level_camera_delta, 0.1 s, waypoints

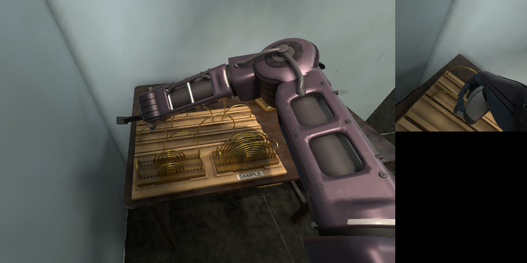R -147 420 427, -13 99 6, -18 -8 98, 0, tips 15 32 89, 17 43 91, 5 37 59, -8 34 53, -17 33 48. Base. Head -12 46. Camera 1244, 0 72 70, 100 0 0

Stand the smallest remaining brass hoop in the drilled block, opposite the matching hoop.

R500430500500500501500t501509494i501490493m500500496r500500497l500500497 B500500500 E500500
